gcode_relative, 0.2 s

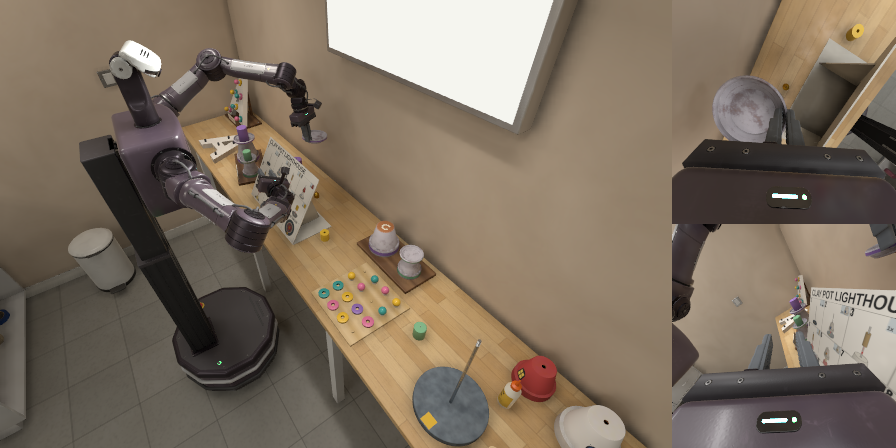R 374 -37 275, 8 100 -3, 90 -9 -42, 33. L 614 66 301, 8 -16 -98, -89 -45 0, 5. Base. Camera 68 -1161 1034, 35 65 -68, 86 -50 -4

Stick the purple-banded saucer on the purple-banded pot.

T1 G91 G1 X0.2 Y-0.9 Z-0.1
T2 G91 G1 X0.2 Y-0.9 Z0.0 A0.2 B0.0 C0.0 S0.0
M100 (base) 6.9 -44.0 -2.9
